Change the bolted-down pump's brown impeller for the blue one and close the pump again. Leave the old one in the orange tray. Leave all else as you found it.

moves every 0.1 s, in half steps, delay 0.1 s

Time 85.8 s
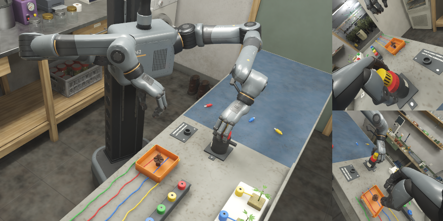C537 R504666466500600500597500475026t517526624i525568625m506568624r485569621e400638503 L576699483501600501563498577064t517494624i527414625m506413625r484413621e608642584

L497498500497420500500
L499500502499422502500e489464514
L498500499499422502500e486466499
L498500499500420500500
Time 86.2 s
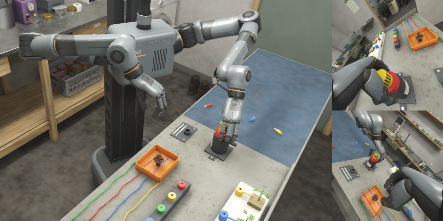C537 R504666466500600500597500475026t517526624i525568625m506568624r485569621e400638503 L576699482500600501508499600064t517494624i527413625m506413625r484413621e607632590

L498500499500408500500
L498500499500396500500e471482446
L500500497498390499500
L500500497500386497500e446480417
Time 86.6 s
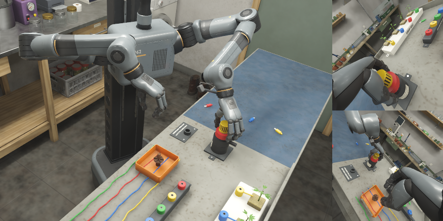C537 R504666466500600500597500475026t517526624i525568625m506568624r485569621e399638503 L576699482499600500441499581064t517494624i527413625m506413625r484413621e603628584

L498498496501386498500
L500498497501388498500e434496412
L498500499501388498500
L497500500502388501500
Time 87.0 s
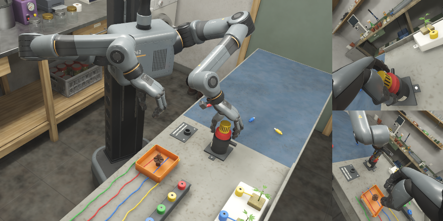C537 R504666465500600500597500475026t517526624i525568625m506568624r485569621e400639503 L576699481500600499401500511064t517494624i527413625m506413625r484413621e591626566

L497502500502388501500e428512430
L497502500503392500500e408492439
L496498499500428500500e430490460
L496496499500472500500
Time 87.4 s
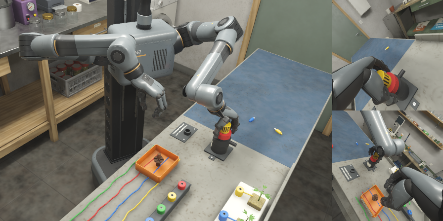C537 R504666465500600500597500475026t517526624i525568625m506568624r485569621e400638503 L576699481500600500423500437064t517494624i527413625m506413625r484413621e576627551

hold
hold
hold
hold
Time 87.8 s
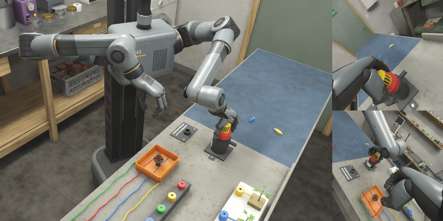C537 R504666466500600500597500475026t517526624i525568625m506568624r485569621e399638503 L576699482500600500426500432064t517494624i527413625m506413625r484413621e572627549

L498500499500502500500t500495500i500505500m500504500r500504500e494494501
L500500500500504500500t500489500i499510500m500510500r501510500e490488503
L502500501500510500500t500497500i500502500m500501500r501506500e491484505
L500500500500522500500t500495500i500502500m500500499r500504500e496480512
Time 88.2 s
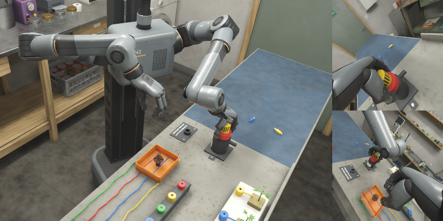C537 R504666465500600500597500475026t517526624i525568625m506568624r485569621e399638503 L576699482500600500425500434054t517488624i527418625m506417625r484419621e571626549

L500498500500558500500t500491499i500504500m500500499
L502500501500592500500t500489499i500506500m500502499
L502500504499608502500t500488499i499508500m500506500r500501500
L502500504499612502500t500488499i499508499r500503500
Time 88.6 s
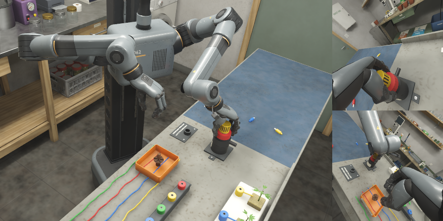C537 R504666465500600500597500475026t517526624i525568625m506568624r485569621e399638503 L576699481500600500402500478053t517487623i527419625m506416624r485421621e574620555

L502500504500614500500t500487499
L502500504500614500500r500503500
L502500504500612500500e568508585
L505500504499612502500
